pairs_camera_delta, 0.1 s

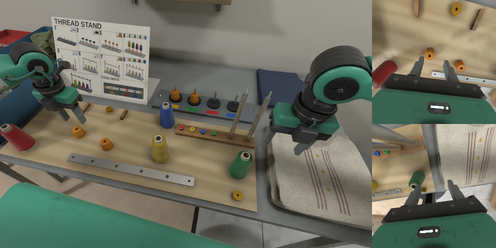R 239 56 441, -2 65 76, 97 18 -13, 70. L -374 -20 586, -1 64 77, 98 16 -12, 52. Base. Head 15 50. Camera 537, 1 -64 -77

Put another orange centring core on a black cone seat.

R: position x=+0 y=+0 z=+0 | L: position x=-14 y=+9 z=+6 rotation rx=-0.2 ry=+0.2 rz=+0.6 grip=+1 | base forward=+0 left=+0 turn_left=+0.0 | head pan=-0.1 tilt=-0.1
